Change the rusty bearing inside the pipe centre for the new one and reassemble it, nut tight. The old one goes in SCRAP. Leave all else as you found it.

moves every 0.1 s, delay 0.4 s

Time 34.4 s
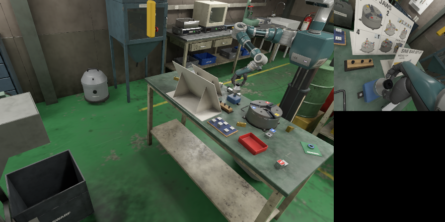C535 R641660576501600499414501551034t515522624i524571625m506571625r490540563l478539556e644585639

R502500500501561501500l500500502
R501500500501560501500l501500501e497467487
R501499500501560500500l501500501
R499496499500561501500
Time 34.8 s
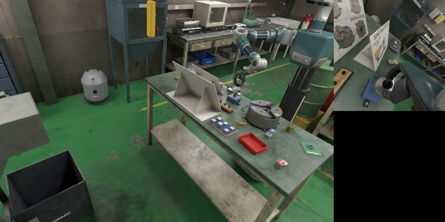C535 R641660576500600499475501597033t515523624i523571625m506571625r490540566l478539558e644593629

R502501501500561500500e501495522
R501500502500561501500
R501499500501560501500
R502500500500560500500
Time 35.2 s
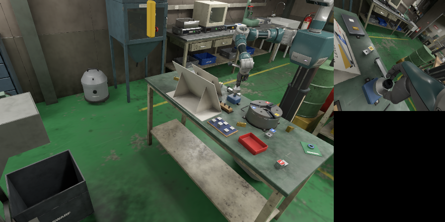C535 R642660576500600500568500573033t515523624i523571625m506571625r490540566l479539559e643587629

R501499500500560501500
R501500501500561501500
R502500500500560501500
R502500500500556501500
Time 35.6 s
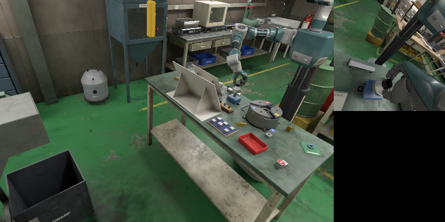C535 R642660576500600501600500505033t515523624i523571625m506571625r490540566l479539559e645585644

R502499499500552501500
R502499499500542501500
R503499499499523501500
hold
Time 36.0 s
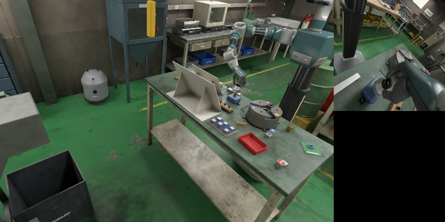C535 R641660577500600501567501426033t515523624i523571625m506571625r490540566l479539559e652584664

hold
hold
hold
Rt500504500i500495500m500496500
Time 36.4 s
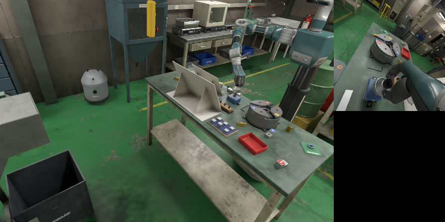C535 R642660576500600500524500403033t515523624i523571625m506571625r490540566l479539559e655582671

Rt500505500
Ri500495500m500496500
R501500499500499500500t500501500i500495500m500496500
R501500499500496500500t500499500i500495500m500496500
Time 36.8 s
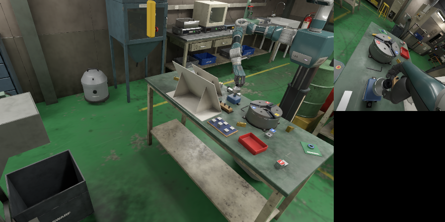C535 R642660577500600500525500403029t515525624i523568626m506569625r490540566l479539559e655582671

R502499499500490500500i500499500m500495500
R501500500501473500500t500503499i500498499m500499500
R501500501500455500500t500509498i499495498m500498498r500500498l500500499e486516474
R502500500500444500500t501514497i499492498m500495498r500500497l500500497
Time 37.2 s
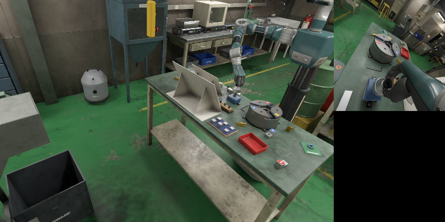C535 R642660576500600500527500404024t515525625i524564626m506565625r490540566l479539559e655582671

R502499500499441500500t501514497i499491498m500494498r500500497
R502499500499440499500r500500497l501500497
R502499500500439499500r500500497
R501499500500439500500r500500497l501501498e487495448
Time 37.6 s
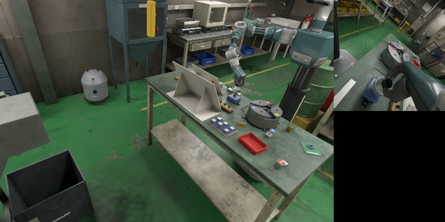C535 R642660576499600500575501434021t515528624i524564625m506564625r490540565l479539558e650587661

R501499500500439500500r500500497l500500498
R501499500500439501500
R501499500500439501500r500501497l500500498e497491468
R501499500500439500500
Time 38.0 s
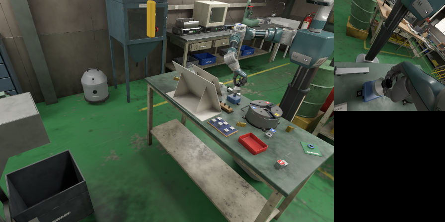C535 R642660576500600499599500516020t515528624i524564626m506564625r490540561l479540555e644587640

R500499500500439500500
R500499500500440500500i498491497r499501499l500501499e500487490
R500499500500440500500
R500499500500440500500
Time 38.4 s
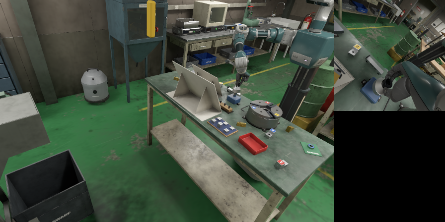C535 R642660576500600499539501592020t515529624i524564626m507564625r491541558l479540552e643584627

R500499499499440500500r500501499l500501499e502482513
R501499499499440500500e503486522
R501499499499439500500
R501499499499439500500
